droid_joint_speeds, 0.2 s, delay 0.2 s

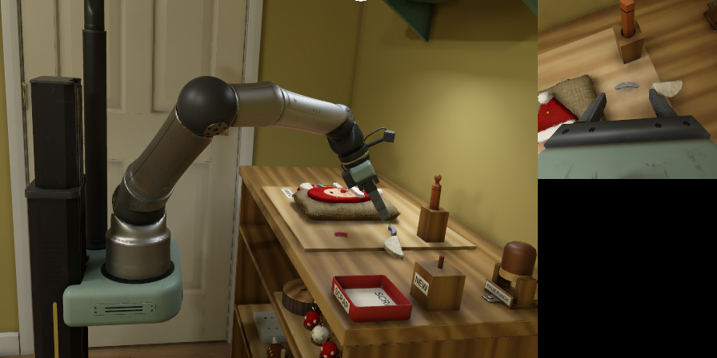R joints -107 -49 -85 112 -79 62 -116, 577 -101 68, 52 -15 -84, -28 -96 0, 77. Torso joints 375. Camera 75 -1113 404, 22 94 -25, 98 -21 7

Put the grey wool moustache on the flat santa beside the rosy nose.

[-0.18, -0.10, -0.24, -0.09, -0.16, -0.09, 0.03, 0.30, 0.000]
